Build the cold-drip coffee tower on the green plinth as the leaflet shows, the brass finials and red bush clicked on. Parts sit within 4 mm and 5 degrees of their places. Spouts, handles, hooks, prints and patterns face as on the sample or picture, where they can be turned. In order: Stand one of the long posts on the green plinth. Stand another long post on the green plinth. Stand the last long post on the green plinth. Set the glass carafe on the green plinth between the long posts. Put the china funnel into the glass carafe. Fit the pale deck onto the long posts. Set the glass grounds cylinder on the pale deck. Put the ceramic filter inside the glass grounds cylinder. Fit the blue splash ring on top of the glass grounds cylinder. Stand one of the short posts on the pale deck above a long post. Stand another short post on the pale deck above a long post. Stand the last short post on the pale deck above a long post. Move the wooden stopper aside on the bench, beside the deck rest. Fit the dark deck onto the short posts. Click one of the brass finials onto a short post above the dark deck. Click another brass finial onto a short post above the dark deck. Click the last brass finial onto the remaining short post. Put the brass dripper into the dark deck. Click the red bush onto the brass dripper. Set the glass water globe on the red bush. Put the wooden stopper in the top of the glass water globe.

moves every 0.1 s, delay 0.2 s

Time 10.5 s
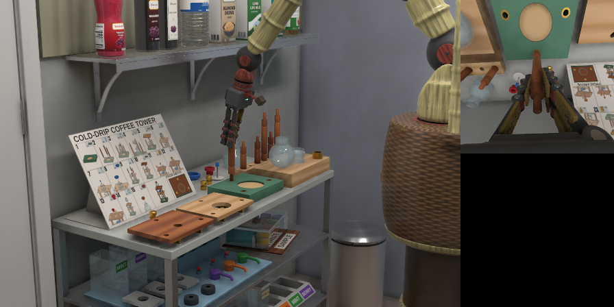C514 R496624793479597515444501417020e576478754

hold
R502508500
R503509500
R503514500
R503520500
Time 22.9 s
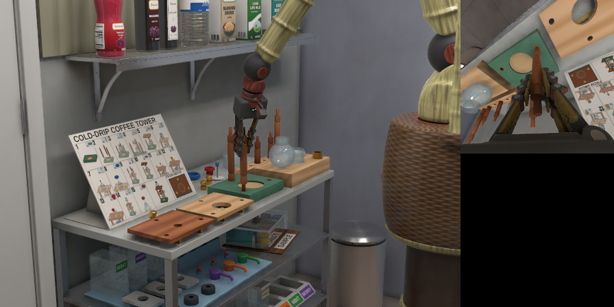C514 R506624764485594531410501456021e581476731

hold
R503512501
R503516501
R503521501
R504526500
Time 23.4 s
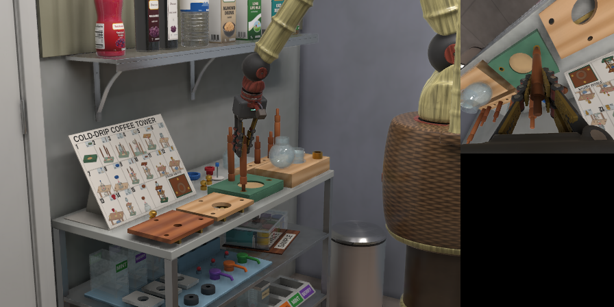C514 R505624764486594531410501456021e580477732

R505529500e489517503
R505528500e491517503
R505526501e492516503
R506525500e494516503
R506520500e495512502
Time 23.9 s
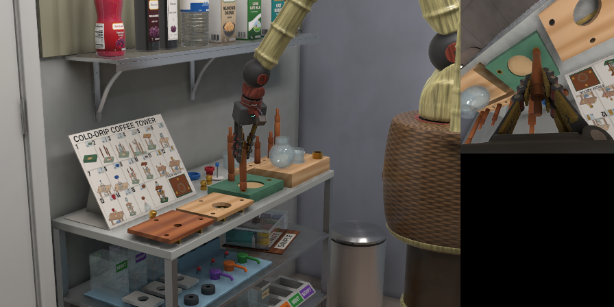C514 R505629764486594532410501456021e577480732

R506518500499500501500e496511502
R505514501e497508503
R504509501e498505502
R504508501
hold
